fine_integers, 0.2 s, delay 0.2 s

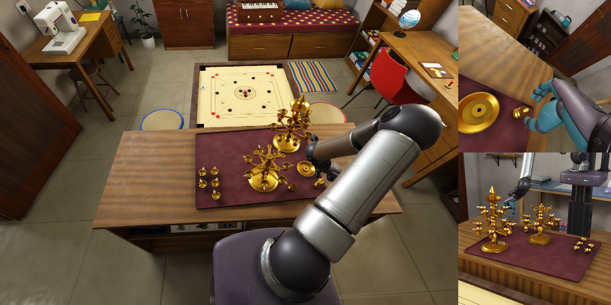R 421 -336 890, 0 0 -100, -14 -99 0, 42, tips 15 18 124, 23 75 126, 6 75 126, -10 40 66, -22 39 60. Base. Head -6 54. Camera 15 145 1717, 58 -6 -81, -10 -100 0
42136,-33614,89036,-31338,2175,51,4186,1525,1817,12448,2338,7466,12576,590,7540,12560,-970,4044,6632,-2160,3944,5954,0,0,0,-990,9507

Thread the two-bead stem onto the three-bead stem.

42124,-33553,86494,-31334,2172,56,4168,1511,1754,12450,2341,7456,12577,588,7532,12562,-972,4057,6635,-2145,3943,5958,0,0,1,-987,9497
